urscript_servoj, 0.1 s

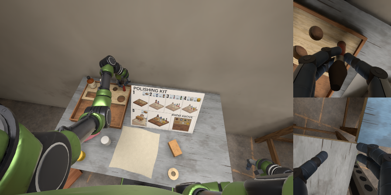R joints 74 -15 133 33 -110 102, 190 -482 161, -13 -13 -98, -95 -26 16, 53, tips 0 -36 146, 12 34 146, -12 34 146. L joints 11 30 65 37 -88 99, 664 272 102, 1 5 -100, 33 -94 -5, 5, tips 0 11 145, 12 -9 146, -12 -13 146. Torso joints 696. Base. Camera 101 11 887, 52 8 -85, 16 -99 0
servoj([1.2985, -0.2606, 2.3168, 0.5746, -1.9132, 1.7733]) # right
rq_move(147) # right
set_thumb([0.000, -0.036, 0.146]) # right
set_index([0.012, 0.034, 0.146]) # right
set_middle([-0.012, 0.034, 0.146]) # right
servoj([0.1882, 0.5311, 1.1359, 0.6374, -1.5359, 1.7334]) # left
rq_move(245) # left
set_thumb([0.000, 0.011, 0.145]) # left
set_index([0.012, -0.009, 0.146]) # left
set_middle([-0.012, -0.013, 0.146]) # left
set_torso([0.696])
set_base([0.000, 0.000, 0.0000])

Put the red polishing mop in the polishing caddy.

servoj([1.2989, -0.2604, 2.3176, 0.5749, -1.9140, 1.7735]) # right
set_index([0.012, 0.035, 0.146]) # right
set_middle([-0.012, 0.035, 0.146]) # right
servoj([0.1883, 0.5300, 1.1358, 0.6377, -1.5354, 1.7328]) # left
rq_move(255) # left
set_thumb([0.000, 0.008, 0.144]) # left
set_index([0.012, -0.008, 0.146]) # left
set_middle([-0.012, -0.010, 0.145]) # left
set_base([0.000, 0.000, -0.0001])
